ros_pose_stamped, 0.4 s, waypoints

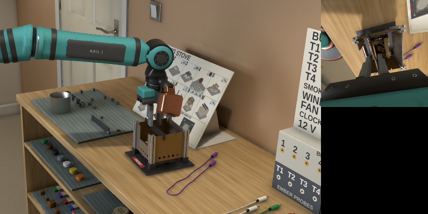R 547 -354 142, 0 0 -100, 90 -43 0, 20. Base. Camera -669 -1296 795, 74 56 -36, 62 -79 4
pose: {position: {x: 0.5474, y: -0.3540, z: 0.1421}, orientation: {x: -0.846, y: -0.534, z: -0.001, w: 0.002}}
gripper: {position: 0.0200}
base: {forward: 0.0000, left: 0.0000, turn_left: 0.000}

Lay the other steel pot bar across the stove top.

pose: {position: {x: 0.5830, y: -0.1971, z: 0.1377}, orientation: {x: -0.829, y: -0.559, z: -0.001, w: 0.000}}
base: {forward: 0.0002, left: 0.0000, turn_left: 0.000}
